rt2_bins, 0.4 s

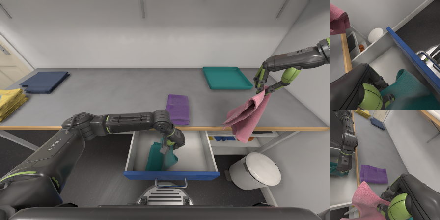R 392 -322 1121, 0 1 -100, 64 77 1, 0, tips 17 33 124, 21 48 125, 4 45 124, -13 48 122, -28 49 110. L 329 -37 801, 0 27 -96, 0 96 27, 1, tips 20 -30 124, 21 -48 125, 5 -45 124, -12 -47 122, -28 -49 109. Base. Head 0 49. Camera 100 -2 1353, 66 0 -75, 0 -100 0

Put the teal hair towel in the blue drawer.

0 128 128 128 128 128 128 255 128 128 128 128 128 128 128 128 128 128 128 128 128 128 128 129 107 106 130 128 128 255 128 128 128 128 128 128 128 128 128 128 128 128 128 128 128 128 128 128 128 128
